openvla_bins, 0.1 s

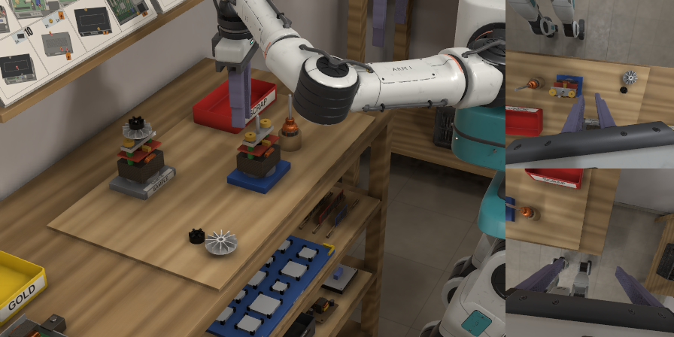R 302 -309 1863, 3 84 54, 46 -49 74, 128. L -21 -97 1566, 3 85 53, -27 52 -81, 26. Base. Camera 955, -3 -84 -54

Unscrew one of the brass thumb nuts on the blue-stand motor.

128 128 128 128 128 128 255 131 121 138 128 156 146 51 128 128 128
